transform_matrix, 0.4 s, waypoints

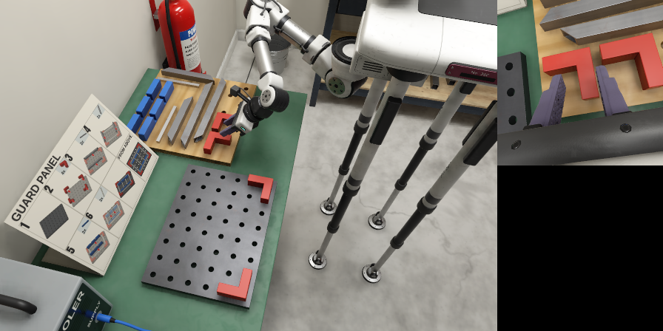R 575 219 103, 68 4 -73, 6 -100 0, 37. Base. Camera 280 952 999, 16 -55 -82, -96 -29 0
matrix: 0.732 0.058 0.679 0.575 0.043 -0.998 0.039 0.219 0.680 0.001 -0.733 0.103; gripper: 0.037
base: 0.000 0.000 0.000

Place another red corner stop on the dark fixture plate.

matrix: 0.730 0.068 0.680 0.597 0.050 -0.998 0.046 0.215 0.682 0.000 -0.731 0.045
